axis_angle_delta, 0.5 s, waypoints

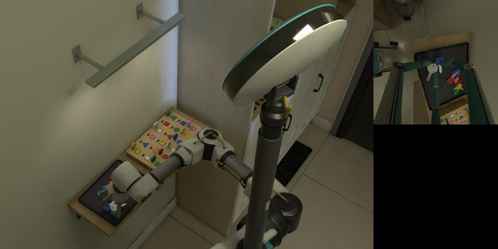R 531 172 50, 31 10 -95, 89 -39 25, 29, tips 0 -21 200, 15 9 199, -20 13 200. Base. Camera -318 538 1514, 51 -43 -74, -62 -78 3

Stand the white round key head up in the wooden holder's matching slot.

position: 0.4 -3.5 1.3; rotation: -0.32 0.07 0.95 24.4; gripper: 1.4; thumb: 0.0 0.3 -0.1; index: 0.0 0.0 0.0; middle: 0.3 -0.4 -0.1
base: 0.0 0.0 0.0
